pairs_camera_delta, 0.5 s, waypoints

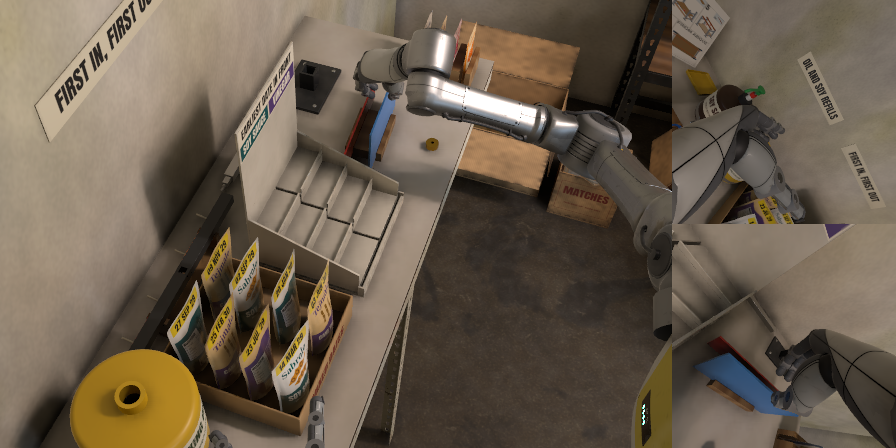R 90 -259 1632, 16 24 96, -93 -30 23, 24, tips 15 31 134, 25 70 135, 6 71 135, -11 71 131. L -79 235 968, -31 -77 56, 93 -38 -1, 104, tips 9 10 133, 25 -112 135, 7 -113 135, -11 -113 131. Base. Camera 1294, 0 -61 -79

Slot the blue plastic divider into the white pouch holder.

R: position x=+0 y=+30 z=+39 grip=+1 thumb thumb_x=+0 thumb_y=-1 thumb_z=-1 index index_x=+0 index_y=+0 index_z=+0 middle middle_x=+0 middle_y=+0 middle_z=-1 | L: position x=+0 y=+0 z=+0 rotation rx=+0.1 ry=+0.0 rz=+0.0
